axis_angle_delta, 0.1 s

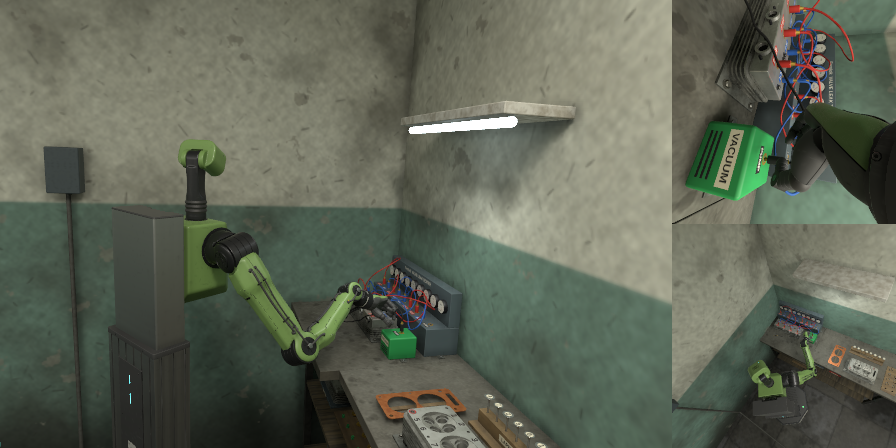R 593 -418 916, 32 -73 -60, 93 35 6, 14, tips 17 26 107, 17 68 108, 6 43 74, -10 40 66. Base. Camera -730 -1160 1513, 78 61 -16, 62 -78 5

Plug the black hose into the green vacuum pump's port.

position: 0.6 -1.9 -0.5; rotation: -0.89 0.40 0.23 4.5; gripper: 1.4; thumb: 0.0 0.0 0.0; index: 0.0 0.0 0.0; middle: 0.0 0.1 -0.1; ring: 0.0 0.0 0.0
base: 0.0 0.0 0.0
